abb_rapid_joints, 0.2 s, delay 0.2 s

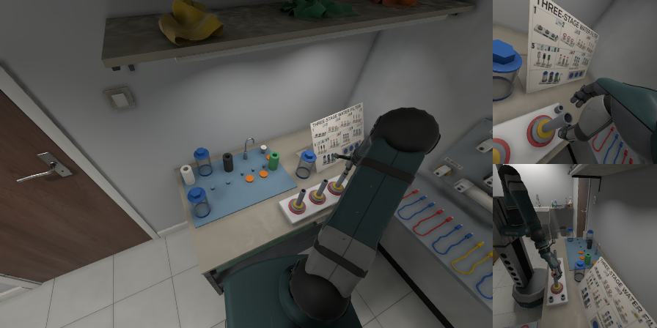R joints 44 41 103 0 0, 503 -412 190, 0 0 -100, 72 -70 0, 56, tips 15 12 125, 24 82 126, 6 82 126. Torso joints 704. Base. Head -10 49. Camera 17 158 893, 65 -11 -75, -17 -98 0
MoveAbsJ [44.3,40.6,102.8,-0.4,-0.1], vmax, fine, tool0;
g_MoveTo 55.5;
Set_thumb [14.7,11.8,124.7];
Set_index [23.9,82.4,125.9];
Set_middle [6.2,82.3,125.6];
Set_torso [703.9];
Set_base [0.0,0.0,0.0];
Set_head [-10.0,49.0];

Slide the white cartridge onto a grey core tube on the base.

MoveAbsJ [37.1,34.1,108.3,0.4,-0.2], vmax, fine, tool0;
g_MoveTo 69.5;
Set_thumb [14.8,4.3,124.5];
Set_index [23.8,89.1,125.6];
Set_middle [6.1,89.1,125.4];
Set_base [-0.1,0.0,0.0];
